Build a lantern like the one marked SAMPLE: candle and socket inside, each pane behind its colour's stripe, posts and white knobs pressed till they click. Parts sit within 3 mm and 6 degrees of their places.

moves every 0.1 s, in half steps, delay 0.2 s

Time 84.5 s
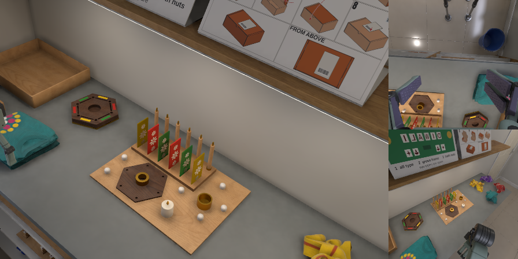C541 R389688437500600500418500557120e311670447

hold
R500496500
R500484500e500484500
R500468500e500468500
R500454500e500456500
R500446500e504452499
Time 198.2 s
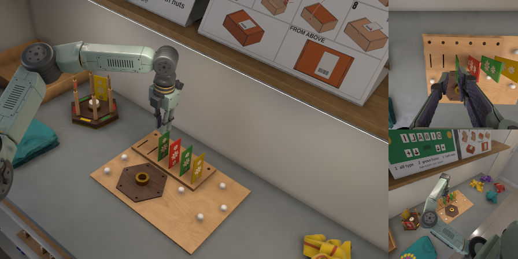C541 R495713502500600500578501437020e404662504

hold
hold
R499522498
R497544499e498528511
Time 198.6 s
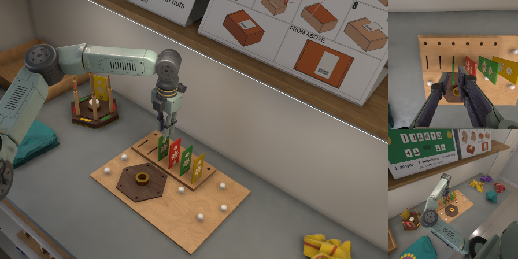C541 R496714501500600500577500437020e406663504

R498570501e499538515
R500582500
R500576500
R500556500
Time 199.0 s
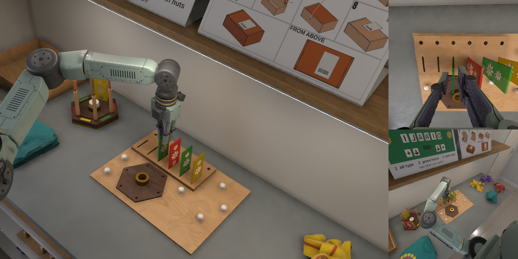C541 R496725501500600500577500437020e406668506

R498528501500500500500
hold
R500500500
R500500500500500500480
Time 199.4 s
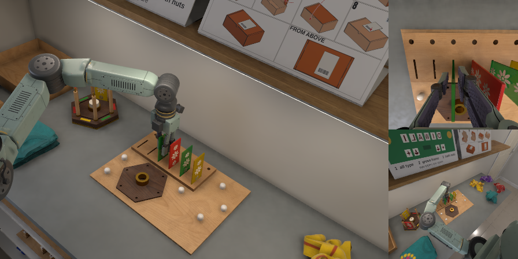C541 R496735501500600500577500437020e406673508

hold
hold
hold
hold
hold
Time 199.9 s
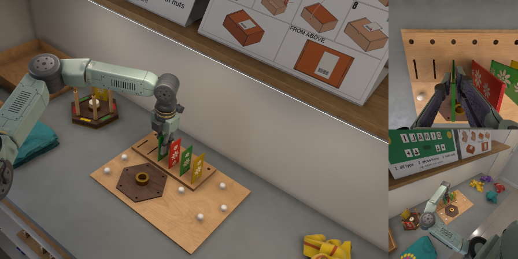C541 R496735501500600500577500437006e406673508

hold
hold
R500496500
R500484500
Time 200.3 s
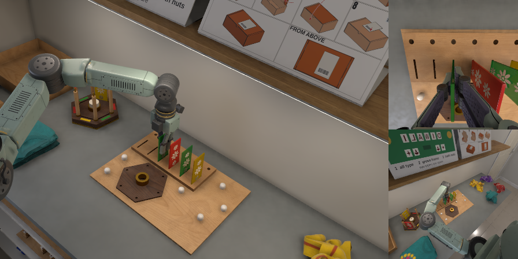C541 R496735501500600500577500437003e406673508

R500468500
R500442500
R500420500500502500500
R497404503
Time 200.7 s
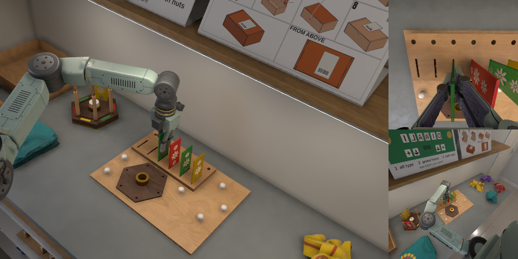C541 R496731501500600500577500437003e406672507

R491398510500502500500
R475408524
R456420539499502503500
R439442556499504503500
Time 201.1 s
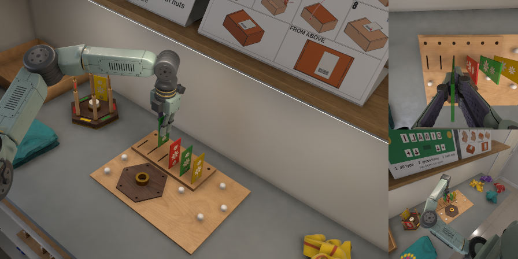C541 R495712502501600500577500436003e405663504

R428458566
R421476570500502500500
R419486571500504500500
R417494576
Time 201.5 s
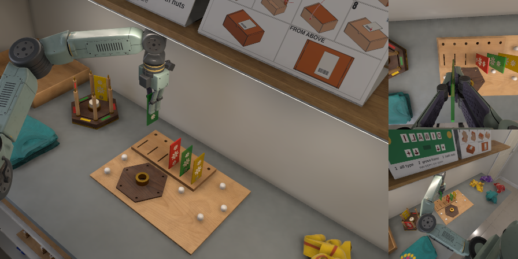C541 R483699512500600500575500434003e395658504

R419496576501502502500
R418498574501502502500
R418496574500504500500
R420496573
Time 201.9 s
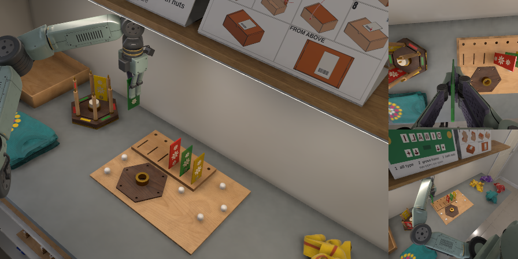C541 R466697528500600500574500433003e381659505

R417496576501502502500
R416498574503504501500
R416498574
R420496573500502500500
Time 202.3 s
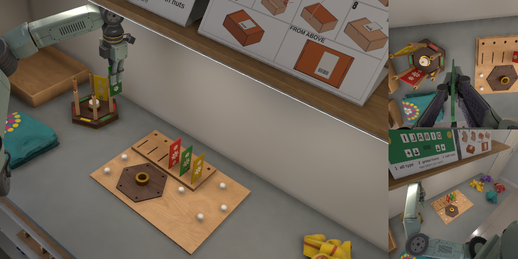C541 R448696543500600499572500431003e371661505

R418496574500502500500
R418498574501502502500
R421498570503502501500
R434502559
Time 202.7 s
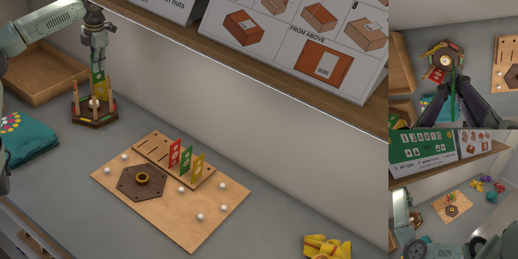C541 R430695559501600499571499429003e365663504

R450510545501502502500
R473520526501502502500
R489526512
R499520503
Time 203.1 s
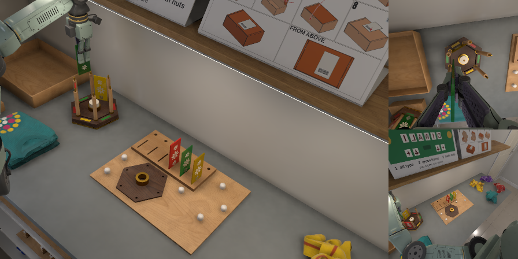C541 R416696571500600500570500429003e363664504

hold
hold
hold
R499516498
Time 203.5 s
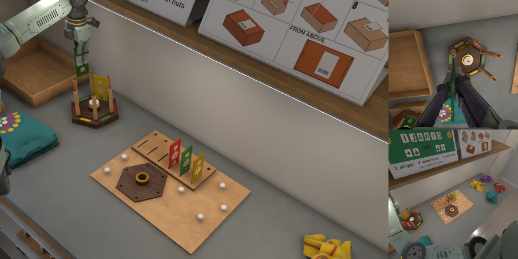C541 R415700573500600500570500428003e362666505

R497536499
R498562501
R500580500
R500588500
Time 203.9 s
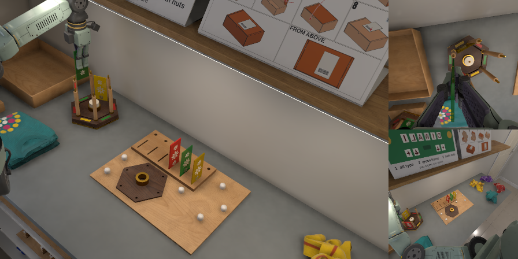C541 R414705573500600500570500428003e361667505

R500582500e481548507
R500566500
R500550500
R500534500
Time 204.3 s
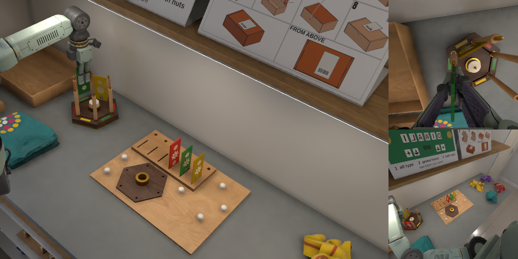C541 R415722573500600500570500428003e357676506

R500526500
R500518500
R500518500
R500520500
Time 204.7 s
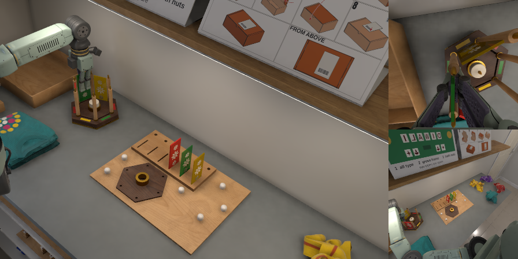C541 R415730573500600500570500428003e355681507

R500520500
R500512500
hold
hold
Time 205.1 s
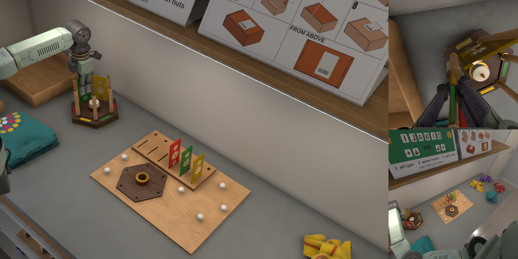C541 R415734573500600500570500428003e354683507

R500500500500500500510
R500500500500500500503
R500492500
R500480500
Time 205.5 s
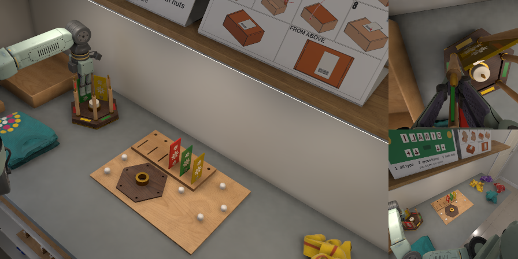C541 R415734573500600500570500428008e354683507

R500460500
R500442500
R502438499
R502450499
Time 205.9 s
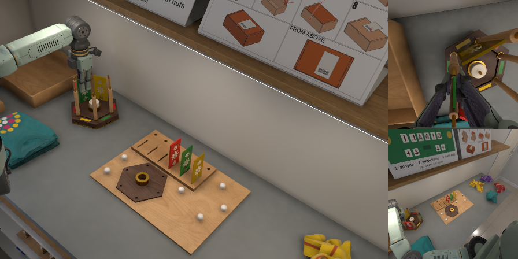C541 R414728573500600500570500428008e355681507

R500468500
hold
R500488500500500500512
R500474500
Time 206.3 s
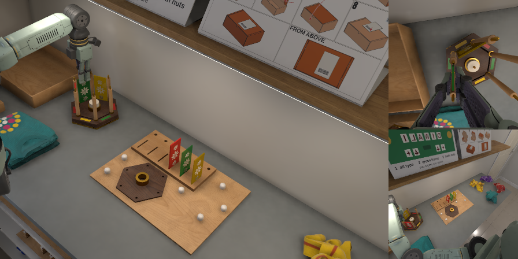C541 R415719573500600500570500428008e357676506

R503456497
R509444490
R525448476
R549464457500498500500
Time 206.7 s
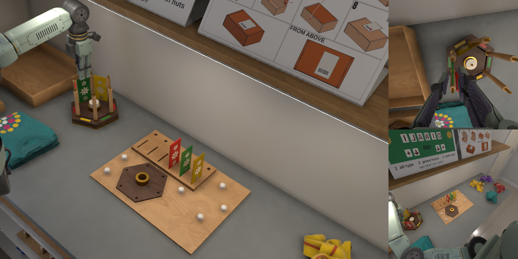C541 R415712572500600500570500428020e358673506

R567486442
R580498431500498500500
R584504426500496500500
R585506423
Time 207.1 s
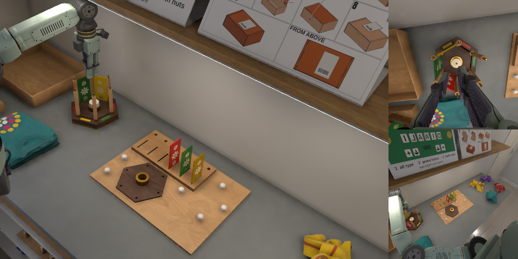C541 R426706563500600501570501429020e360669505

R584508426497496499500
R588508424
R586508425
R585508423500496500500
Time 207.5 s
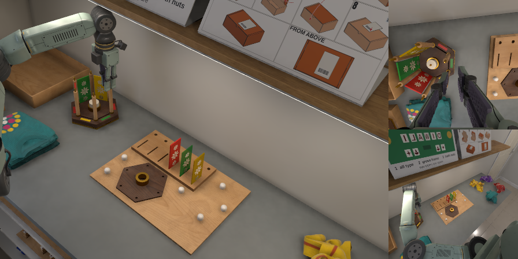C541 R444707547500600500572500431020e365667506

R586508425
R586506425499496498500
R584506426
R585506423499498498500
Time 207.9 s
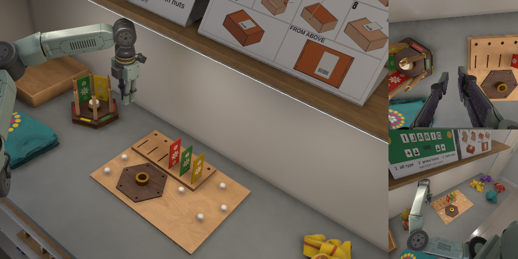C541 R463709531499600501574501432020e376666507

R585508423500496500500e574502499
R584508426
R588508424
R586506425499498498500
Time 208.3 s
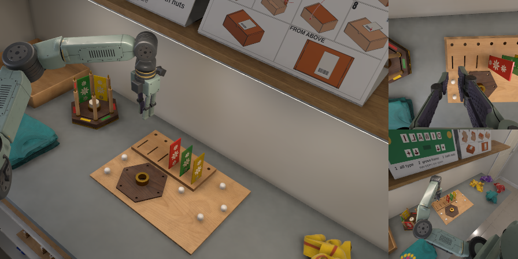C541 R481710515500600500576501435020e390665507

R581506429499496498500
R577506430
R560508447
R539514465
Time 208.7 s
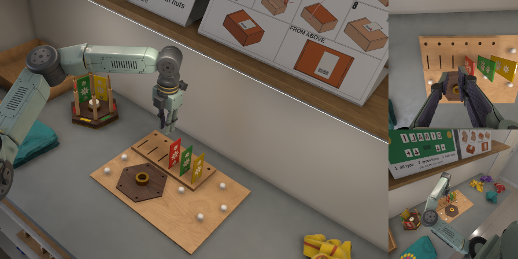C541 R498712499500600500577500436020e408664504

R518516485
hold
hold
R500498500500498500500
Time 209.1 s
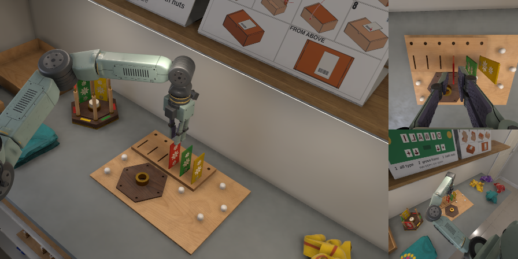C541 R506714493500600500577500436020e417665501

R500500500
R500500500500500500500
R498512501
R498530501
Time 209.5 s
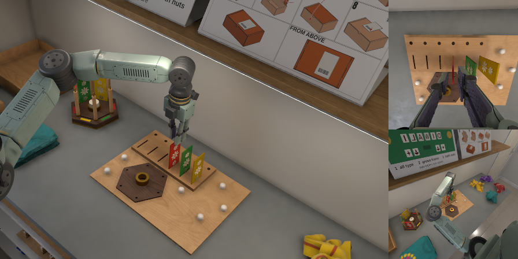C541 R506714493500600500577500437020e417665501

R500556500
R500578500
R500580500
R499566498
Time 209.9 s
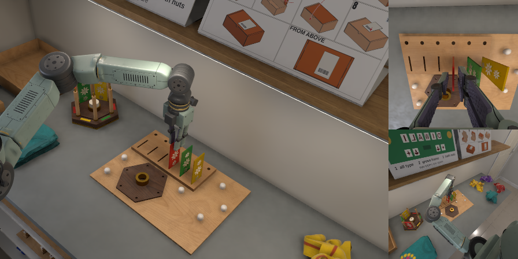C541 R506722493500600500577500436020e416668503

R499542498
hold
hold
R500500500
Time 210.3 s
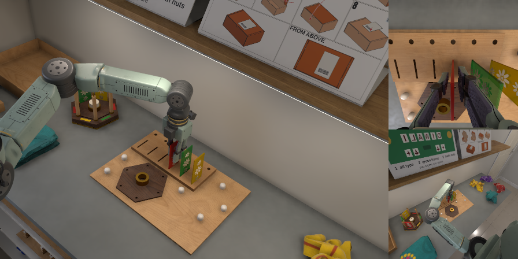C541 R506735493500600500577500436020e416674505

R500500500500498500480
hold
R500500500500500500500
hold
hold
